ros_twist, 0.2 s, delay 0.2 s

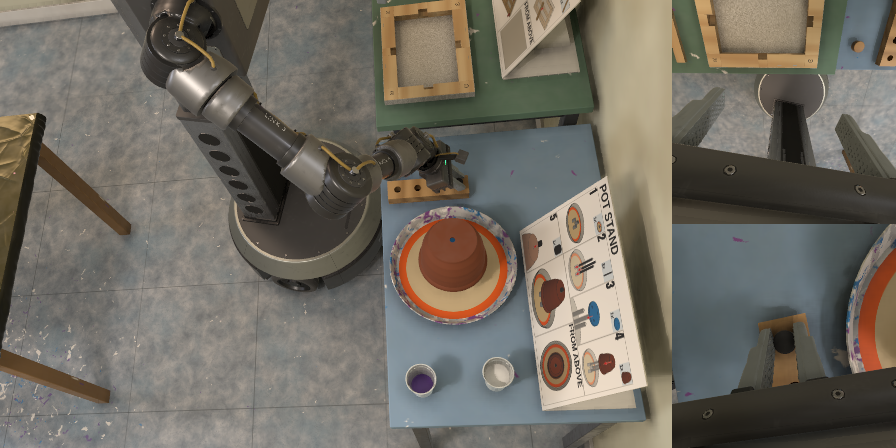R 561 -151 50, 49 11 -87, 22 -98 0, 20. L 361 140 414, 0 0 -100, 0 -100 0, 110. Camera 660 -912 1549, -23 37 -90, 97 21 -16

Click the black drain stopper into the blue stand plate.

right_twist: {linear: {x: 0.005, y: -0.051, z: 0.123}, angular: {x: 0.00, y: 0.01, z: -0.15}}
right_gripper: {position: 0.000}
left_twist: {linear: {x: 0.000, y: 0.000, z: 0.000}, angular: {x: 0.00, y: 0.00, z: 0.00}}
left_gripper: {position: 0.110}
